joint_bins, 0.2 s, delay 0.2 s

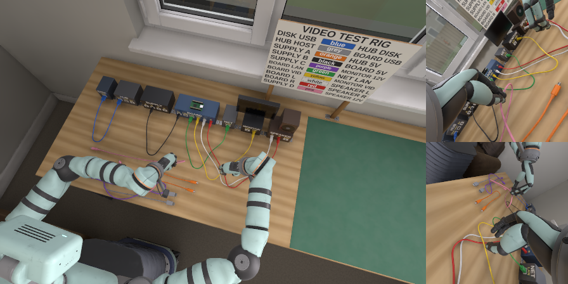R joints 99 85 -78 68 -73 100 61, 597 -385 863, 6 0 -100, -1 100 0, 20, tips 13 23 104, 20 56 105, 6 56 106. L joints 110 14 -63 85 76 -110 107, 572 -163 880, 18 0 -98, -95 27 -17, 0, tips 11 -34 105, 19 -37 104, 5 -42 106. Torso joints 90. Base. Camera 344 -395 1792, 36 11 -93, 26 -97 -1

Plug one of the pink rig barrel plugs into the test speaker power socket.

128 128 128 128 128 128 128 63 128 128 128 128 128 128 128 128 128 125 116 125 110 124 137 122 1 128 128 128 128 128 128 128 128 128 128 128 128 128
